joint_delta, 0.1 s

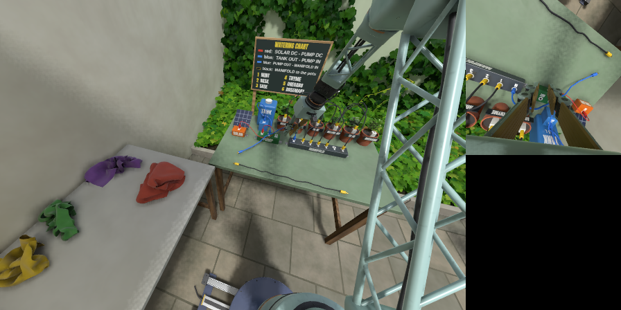R joints -4 42 99 27 31 -37, 889 144 179, 18 25 -95, -33 93 18, 26. Torso joints 152. Base. Camera 56 235 782, 65 22 -73, 31 -95 0

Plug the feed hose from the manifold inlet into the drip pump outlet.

R470499478430545674500 B500500500
